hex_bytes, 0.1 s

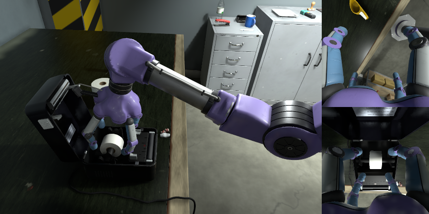R -138 497 501, -21 98 1, 72 15 68, 107, tips 0 -64 179, 62 0 179, 0 63 179, -62 0 179. L -46 212 -288, 0 100 0, 31 0 95, 195, tips 0 110 179, 110 0 179, 0 -110 179, -110 0 179. Camera 611, 1 61 80, 100 -2 0

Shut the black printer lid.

8477B972185B85C801621800800800800800800800800800800800800800800800800800800000800800800800800800800800800800800800
